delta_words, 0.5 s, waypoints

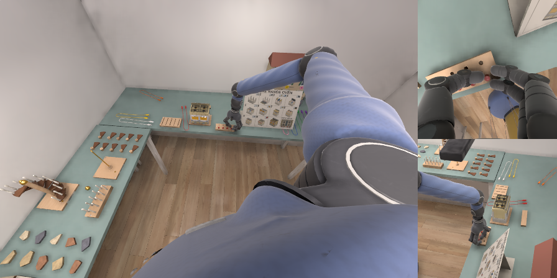R 185 910 810, -1 100 0, 86 0 -51, 10, tips 0 -17 159, 15 15 160, -15 16 160. Base. Camera 934, 0 80 61, 100 0 0

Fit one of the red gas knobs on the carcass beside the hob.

R right 0 close 10t500504500i500493500m500495500 B500500500
